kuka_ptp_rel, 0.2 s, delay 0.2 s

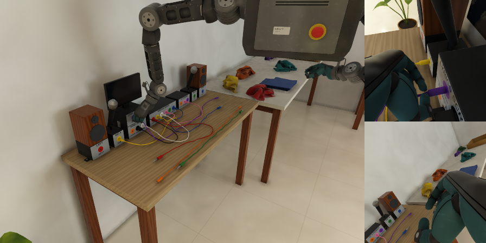R joints -33 46 -12 134 67 -15 27, 345 -98 369, 8 89 -44, 99 -2 15, 9, tips 18 30 106, 18 64 108, 7 43 75, -10 40 66. L joints -31 88 -49 89 49 -42 -141, 53 709 113, 26 41 -87, 97 -15 21, 0, tips 17 -36 106, 19 -56 107, 6 -44 69, -10 -42 60. Torso joints 611. Base. Camera -986 45 726, 83 32 -46, 36 -93 -1

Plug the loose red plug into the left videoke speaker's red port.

R: PTP_REL {A1 -0.12, A2 0.18, A3 0.11, A4 0.05, A5 0.13, A6 0.09, A7 -0.03}
R: GRIP(9.0)
L: PTP_REL {A1 -1.03, A2 5.55, A3 -1.59, A4 6.82, A5 0.84, A6 0.28, A7 5.43}
L: GRIP(8.8)
L: SET_thumb({thumb_x -0.6, thumb_y -1.7, thumb_z -2.3})
L: SET_index({index_x 0.1, index_y 1.3, index_z -0.7})
L: SET_ring({ring_x 0.0, ring_y 0.0, ring_z 1.3})
